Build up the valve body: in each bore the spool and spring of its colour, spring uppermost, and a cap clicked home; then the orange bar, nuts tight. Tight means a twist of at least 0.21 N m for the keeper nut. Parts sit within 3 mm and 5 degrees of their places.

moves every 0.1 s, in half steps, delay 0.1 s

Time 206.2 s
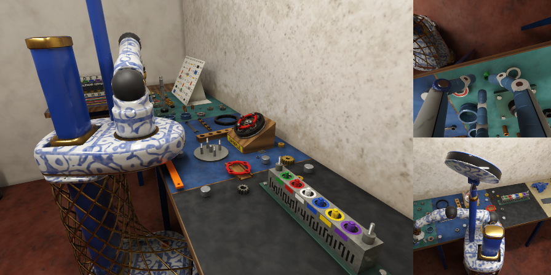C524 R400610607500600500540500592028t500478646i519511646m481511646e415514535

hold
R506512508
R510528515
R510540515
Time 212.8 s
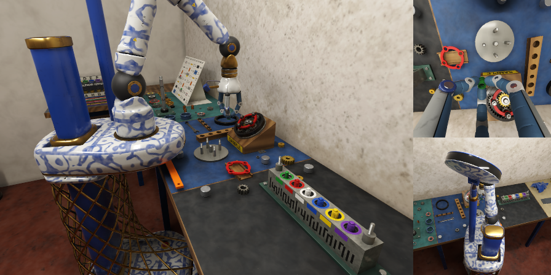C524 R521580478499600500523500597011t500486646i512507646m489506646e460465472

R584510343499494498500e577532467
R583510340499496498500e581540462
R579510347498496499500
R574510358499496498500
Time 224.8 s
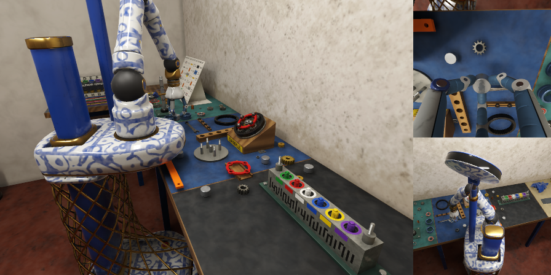C524 R458599541500600500517500599025t500479644i518510644m482510644e435471500

hold
R500500500
hold
B502494500
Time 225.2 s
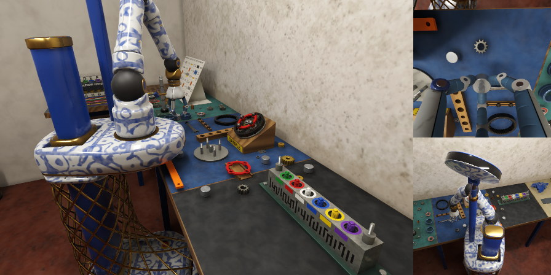C524 R458599541500600500517500599025t500479644i518510644m482510644e435471500

B505484500
B509472500
B513462500
Rm538480468 B517453500
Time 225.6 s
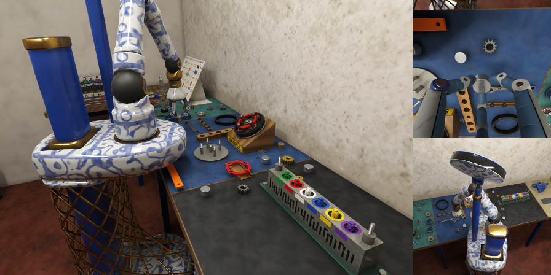C524 R462599531500600499517501599025t500479644i518510644m482510644e439471490

B519445501
B521439501
B522437500
B522436500
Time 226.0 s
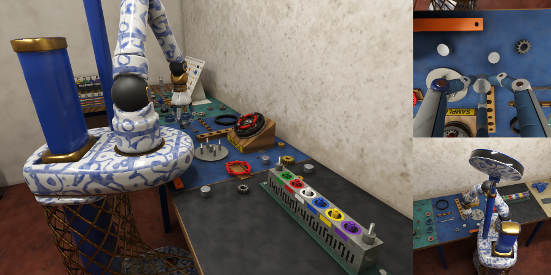C524 R471599507500600500517500599025t500479644i518510644m482511644e448471466

B521438500
B520441501
B519446501
B516453500
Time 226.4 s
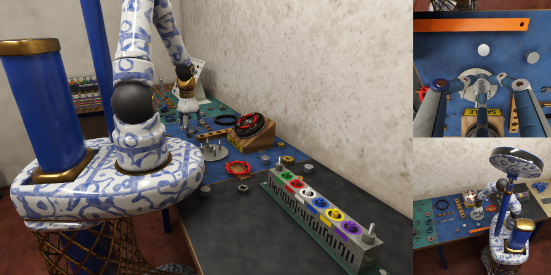C524 R480599482500600500517500599025t500479644i518510644m482511644e457471441

B513463500
B509473500
B505485500
hold
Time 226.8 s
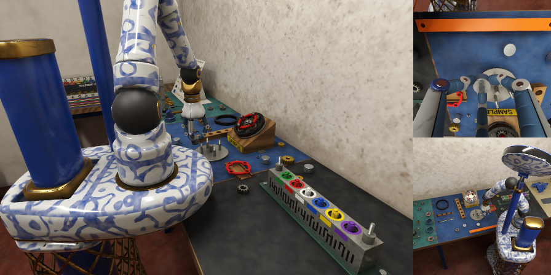C524 R484599470500600500517500599025t500479644i518510644m482511644e461471429

hold
hold
hold
hold
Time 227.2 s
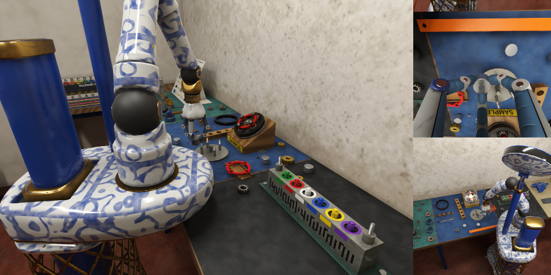C524 R484599470500600500517500599025t500479644i518510644m482511644e461471429

Rt500529482i463479468m537479468
hold
hold
R516494486
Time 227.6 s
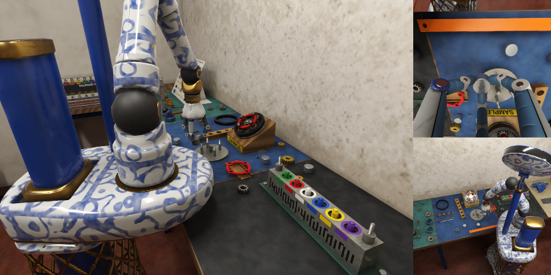C524 R484599470500600500517500599025t500479644i518510644m482510644e461471429

R538490469500498500500
R564484447500496500500
R582478433500496500500
R593476424500496500500
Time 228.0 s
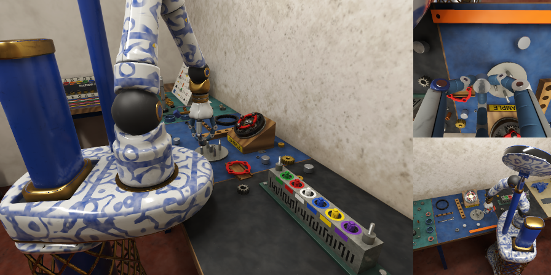C524 R496596460500600500515500599025t500479644i518510644m482510644e467468423

R597476419500496500500
R597476419498496499500
R597476419498496499500
R599476417498494499500
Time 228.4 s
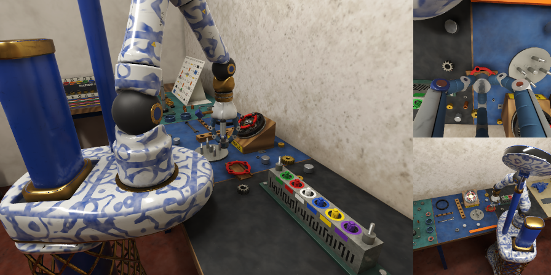C524 R514591445500600500512500599025t500479644i518510644m482510644e473466416

R601474418e531500479
R599476419498496499500e533504486
R596478421498496499500e536508489
R588482429498496499500e538510492
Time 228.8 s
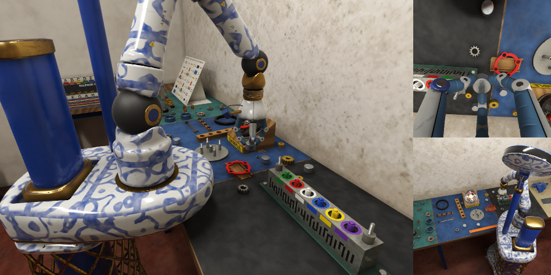C524 R537586426499600500508500600025t500479644i518510644m482510644e482466410

R575486439501496498500e535510493
R556490455
R538494467
R532498474498498499500
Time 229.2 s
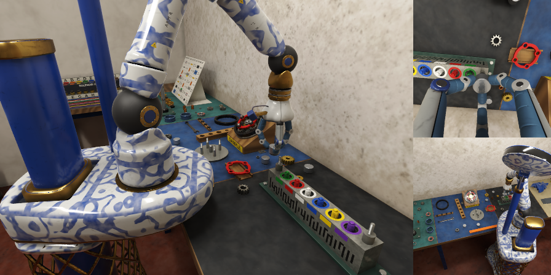C524 R549584416500600500506500600025t500479644i518510644m482510644e488468408

R532502475
R529504477
R524508480
R517522484501498498500
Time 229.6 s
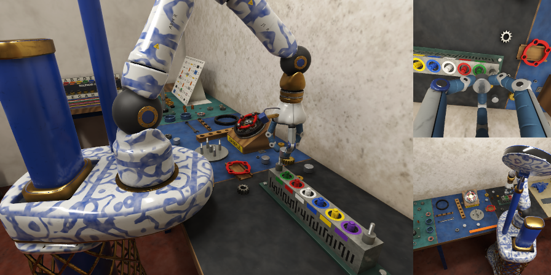C524 R555584411500600499505501600025t500479644i518510644m482510644e493470408

R511536489
R506540493
R502534499
R500520500
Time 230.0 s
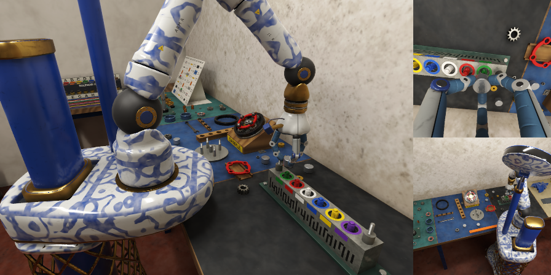C524 R557592409500600500504500600025t500479644i518510644m482510644e498473409

hold
hold
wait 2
R501508504
R502520509
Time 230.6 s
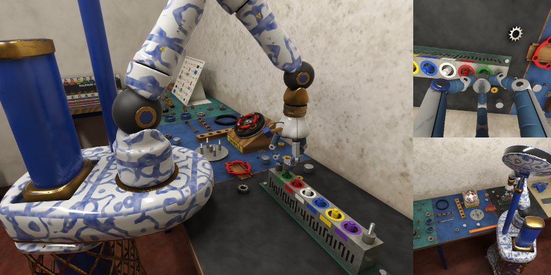C524 R557593409501600500505500600025t500479644i518510644m482510644e499474410

R502524509
R500524506
R501522502
R499524502
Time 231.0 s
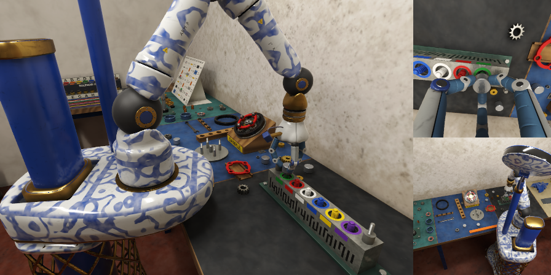C524 R557598411500600500505500600025t500479644i518510644m482510644e502476411

R500524500
R500524500
R500524500
R500530500
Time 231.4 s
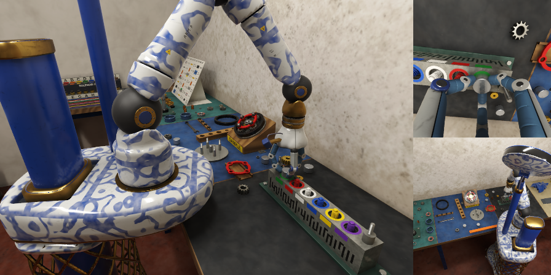C524 R557602411501600500505500600025t500479644i518510643m482510644e505478412

R500530500t500530481i464479470m536479469
R500526500
R500518500e508512508
R500512500e504508509
